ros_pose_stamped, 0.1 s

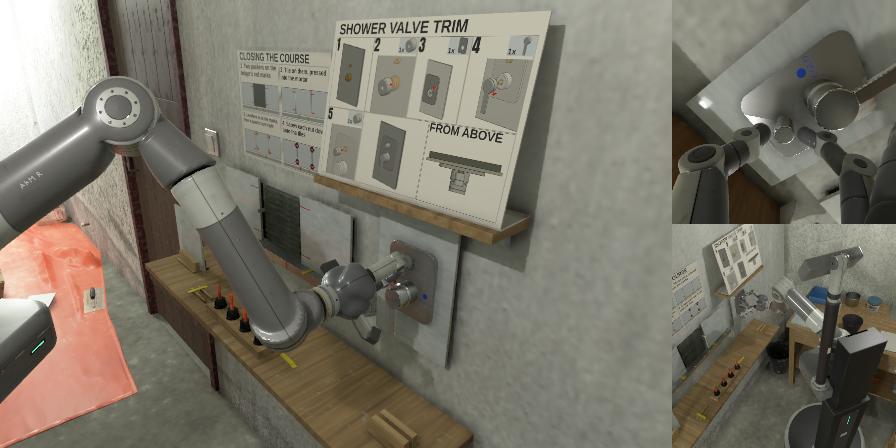R 771 289 332, 74 67 -1, -42 45 -79, 30, tips 0 -28 176, 30 123 158, 0 26 178, -30 123 158. Base. Camera 665 -517 749, -2 93 -37, 100 2 0
pose: {position: {x: 0.7710, y: 0.2885, z: 0.3323}, orientation: {x: -0.519, y: 0.484, z: -0.059, w: 0.702}}
gripper: {position: 0.0303}
thumb: {thumb_x: 0.0000, thumb_y: -0.0278, thumb_z: 0.1762}
index: {index_x: 0.0303, index_y: 0.1232, index_z: 0.1584}
middle: {middle_x: 0.0000, middle_y: 0.0258, middle_z: 0.1783}
ring: {ring_x: -0.0303, ring_y: 0.1231, ring_z: 0.1585}
base: {forward: 0.0000, left: 0.0000, turn_left: 0.000}

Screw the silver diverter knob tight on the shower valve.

pose: {position: {x: 0.7712, y: 0.2888, z: 0.3327}, orientation: {x: -0.536, y: 0.467, z: -0.087, w: 0.698}}
gripper: {position: 0.0305}
thumb: {thumb_x: 0.0000, thumb_y: -0.0273, thumb_z: 0.1762}
index: {index_x: 0.0303, index_y: 0.1252, index_z: 0.1564}
middle: {middle_x: 0.0000, middle_y: 0.0261, middle_z: 0.1783}
ring: {ring_x: -0.0303, ring_y: 0.1245, ring_z: 0.1574}
